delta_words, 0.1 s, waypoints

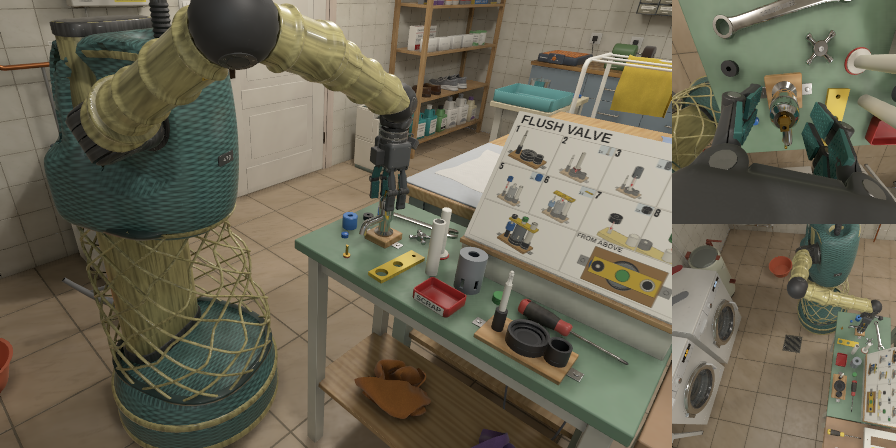R 141 469 990, 0 100 0, 40 0 -92, 65. Camera 587, 2 48 88, 100 -3 0

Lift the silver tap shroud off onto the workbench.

R near 1 close 40
